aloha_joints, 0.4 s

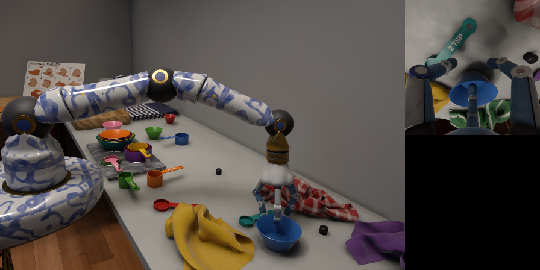R joints 13 70 -39 49 32 66 31, 611 -335 46, -2 -15 -99, 31 -94 13, 60, tips 0 -38 146, 32 19 146, -32 19 146. Torso joints 579. Base. Camera 61 -806 503, 50 80 -33, 85 -52 4
[0.231, 1.229, -0.689, 0.855, 0.555, 1.150, 0.543, 0.42, 0.000, -0.038, 0.146, 0.032, 0.019, 0.146, -0.032, 0.019, 0.146, 0.579, 0.000, 0.000, 0.000]

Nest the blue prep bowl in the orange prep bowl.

[0.281, 1.138, -0.673, 0.837, 0.525, 1.249, 0.428, 0.80, 0.000, -0.067, 0.146, 0.058, 0.034, 0.147, -0.058, 0.034, 0.147, 0.578, 0.000, 0.000, 0.000]
